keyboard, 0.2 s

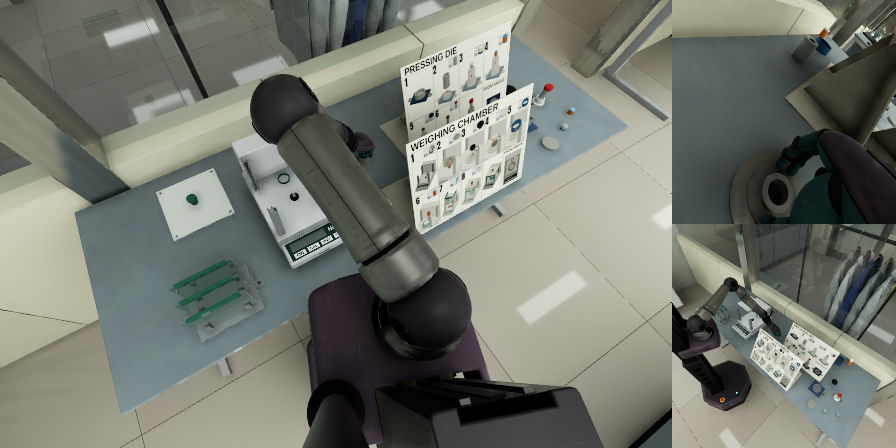R 65 823 629, 0 100 0, 71 0 70, 50, tips 15 14 124, 24 79 125, 6 79 125, -10 40 66, -22 39 59. Base. Camera 846, 0 91 42, 100 0 0

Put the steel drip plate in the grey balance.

> f2 s1
